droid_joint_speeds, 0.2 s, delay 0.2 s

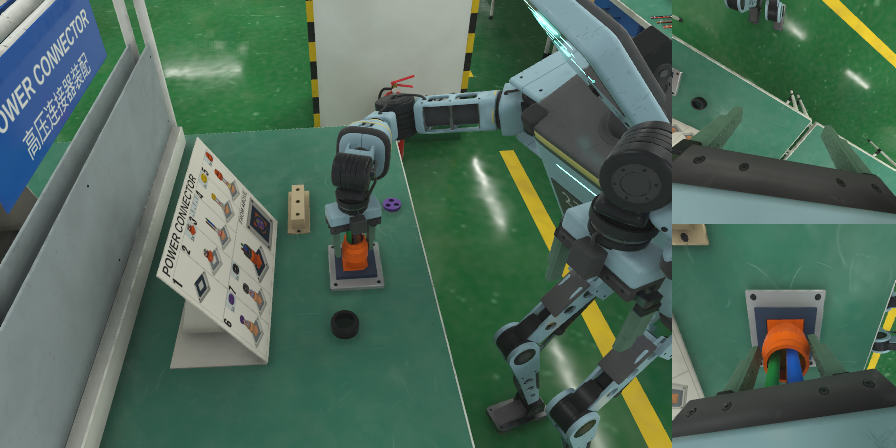R joints 101 45 -69 100 -102 100 148, 527 -250 66, 0 0 -100, -99 11 0, 65. L joints 153 48 -83 100 -60 115 -120, 431 256 374, 0 0 -100, 0 100 0, 110. Torso joints 369. Base. Camera 866 545 898, -26 -70 -66, -92 38 -3

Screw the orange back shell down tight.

[0.01, 0.00, -0.02, -0.01, 0.01, -0.01, -0.82, 0.63, 0.00, 0.00, 0.00, -0.01, 0.00, 0.00, -0.01, 0.00, 0.000, 0.000, 0.000, 0.00]
